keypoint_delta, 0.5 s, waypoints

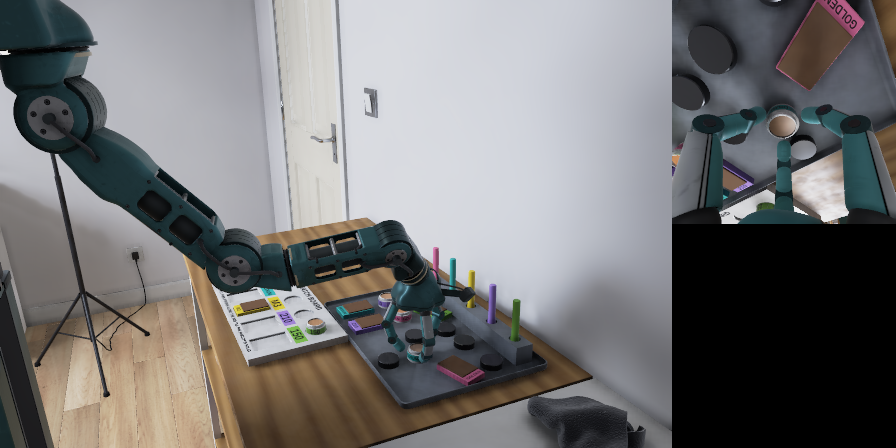R 125 587 965, -1 100 0, -74 -1 -67, 48, tips 0 -33 152, 28 16 151, -28 16 151. Base. Camera 618, -2 32 95, 100 6 0

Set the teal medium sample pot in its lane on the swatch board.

R500505500497501497504501503t500502501i498499501m502498501 B501500500
